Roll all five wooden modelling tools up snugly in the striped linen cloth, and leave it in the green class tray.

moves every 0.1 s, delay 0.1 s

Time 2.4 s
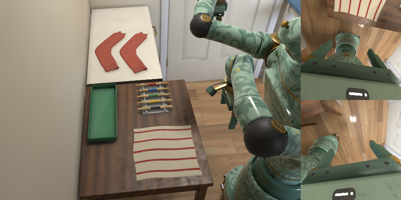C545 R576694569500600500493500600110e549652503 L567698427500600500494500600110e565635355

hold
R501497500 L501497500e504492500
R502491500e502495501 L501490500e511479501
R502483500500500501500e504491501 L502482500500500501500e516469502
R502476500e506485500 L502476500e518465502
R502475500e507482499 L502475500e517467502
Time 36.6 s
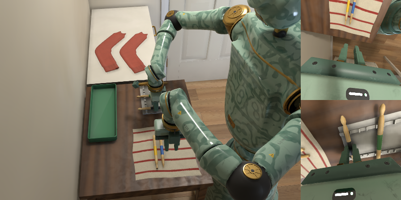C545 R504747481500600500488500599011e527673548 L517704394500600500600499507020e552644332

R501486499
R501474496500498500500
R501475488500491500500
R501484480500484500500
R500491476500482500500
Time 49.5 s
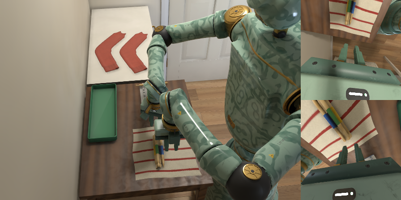C545 R504736449500600500405500531022e513675522 L517704394500600501600499508020e552644332

R498500542501518500500e515497537
R499500541501519500503
R499500540500519500500
R499500540500518500500
R499500541501518500500
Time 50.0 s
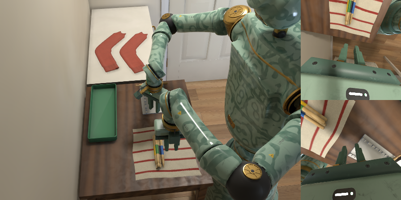C545 R503736469500600500419500559025e521672542 L517704394500600500600499507020e552644332

R498500541501518500504
R498500541500518500500
R499500541500519500500
R499500541500519499500
R499500541500518500503
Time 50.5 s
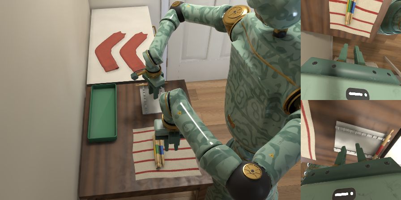C545 R502736494500600500448500585029e533666558 L517704394500600500600499507020e552644332

R499500540501518500500
R499499540501518500500
R498499539500518500500
R499500536500516500500
R500500521500509500500
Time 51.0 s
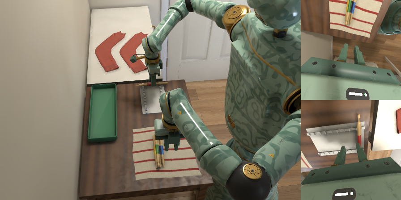C545 R501736516500600500480500598032e546659569 L517704394500600500600499507020e552644332

R500500507
hold
R500499500501500500500
R500499500
hold
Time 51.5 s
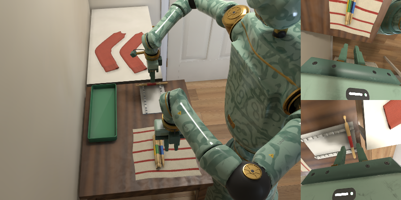C545 R501737521500600500488500599032e549658571 L517704394501600500600499508020e552644332

R500501500
R500510500
R501520500
R501524500
R500521500
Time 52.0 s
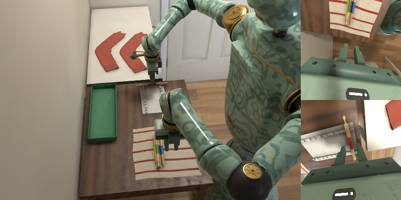C545 R501741521500600500488500599032e548660570 L517704394500600500600500507020e552644332

R500513500
hold
hold
R501499500500500500492
hold
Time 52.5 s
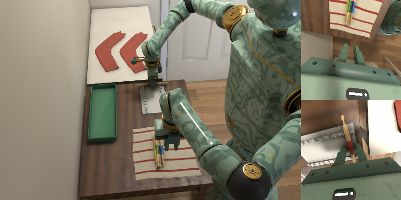C545 R500747521500600500488500599032e547662569 L517704394500600500600500507020e552644332

R500500500
hold
hold
R500499500500500500484
hold
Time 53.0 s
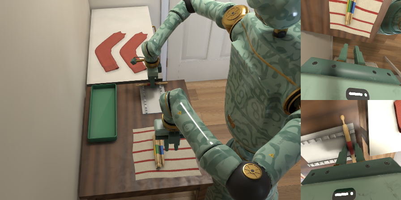C545 R500747521500600500488500599012e547662569 L517704394500600500600499508020e552644332

hold
hold
R501500500500500501496
hold
hold
hold
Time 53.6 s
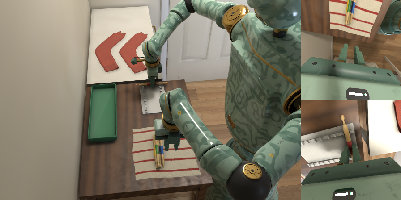C545 R500747521500600500488500599011e547662569 L517704394500600500600499507020e552644332

R500486499
R500474495500498500500
R502475482500492499500
R503483468500486499500
R503491460500482500500
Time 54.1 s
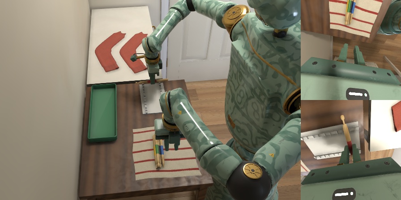C545 R501738516500600500480500598011e547660569 L517704394500600500600500508020e552644332

R503497459500481500500
R504499459500481500500
R504499459499482500500e476510478
R504500458499482500500
R504500459500482500500
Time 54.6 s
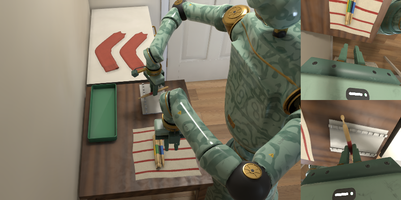C545 R503737494500600500447500585011e535666560 L517704394500600500600500507020e552644332

R504500460500482500500
R503499460499481500500
R503499460499481500500
R504499460500482500500
R504499459500482500500
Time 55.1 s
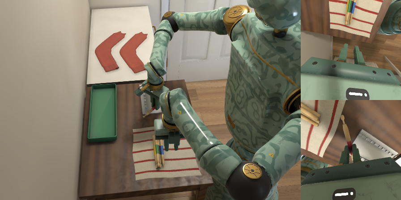C545 R505737471500600500421500561011e523672544 L517704394500600500600499507020e552644332

R503499459500482500500
R504499459499482500500
R504499460499482500500
R503499460499481500500
R503500459500481500500
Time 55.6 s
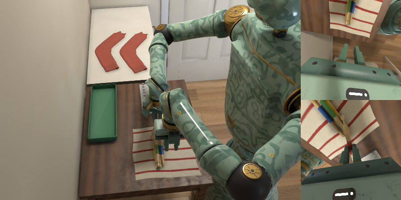C545 R507737449500600500405500531011e514676524 L517704394500600500600499507020e552644332

R504500459500482501500
R504500460499482501500
R503504464499483500500
R503510469499486500500
R502515481499492501500
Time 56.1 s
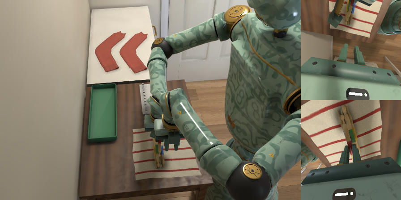C545 R508738428501600500400501497011e512678502 L517704394500600500600499507020e552644332

R501516494
R500511501
R500504501500500500510
R500500500500500500504
R501499500500500500500
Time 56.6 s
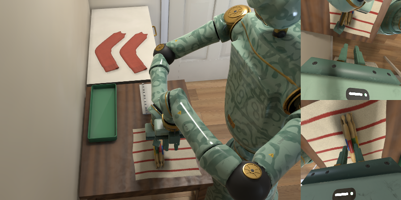C545 R509744425500600500400500493021e514682498 L517704394500600500600499507020e552644332

hold
hold
hold
hold
hold
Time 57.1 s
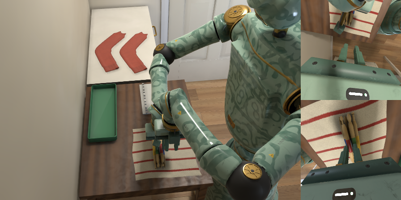C545 R509743425500600500400500493015e514682498 L517704394500600500600499508020e552644332

R497496500500500500507
R495493500500500500540
R496495500500500500540
R499498500500500500522
hold
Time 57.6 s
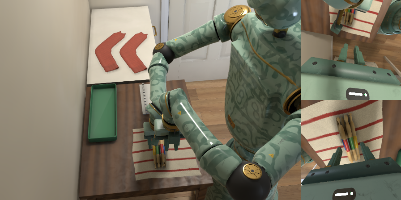C545 R507742425500600500400500493069e513681498 L517704394500600500600499507020e552644332

R501501500
R500509500
R500517500
R500516501
R501511501
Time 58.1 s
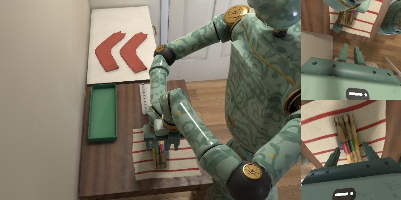C545 R507746425500600500400500493070e514683497 L517704394500600500600499508020e552644332

hold
hold
hold
R500500500500500500486
hold
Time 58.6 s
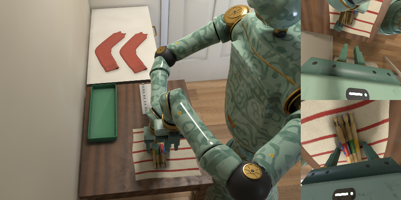C545 R507748425500600500400500493065e515685497 L517704394500600500600499507020e552644332

hold
hold
R501500500500500500493
hold
hold
hold
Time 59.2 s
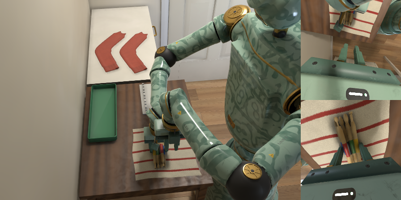C545 R507749425500600500400500493049e515685497 L517704394500600500600499507020e552644332

R500500500500500500493
hold
hold
hold
hold
